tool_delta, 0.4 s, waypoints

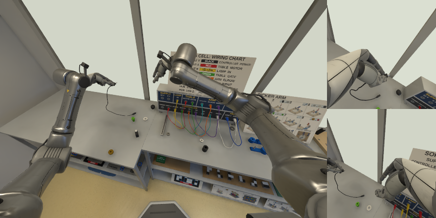R -49 297 557, -55 83 7, -5 -11 99, 17, tips 15 27 134, 17 74 135, 6 47 80, -11 43 71. L -326 365 610, 71 63 31, 46 -8 -88, 0, tips 17 -40 134, 18 -60 135, 7 -48 68, -11 -46 60. Base. Camera 1499, 0 70 72, 100 0 0

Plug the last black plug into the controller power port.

R509503507501510512499t500501500i500500500m500500500r500501500 L597509460483513512500t504472488i505526487m500500500r500500500 B500500500
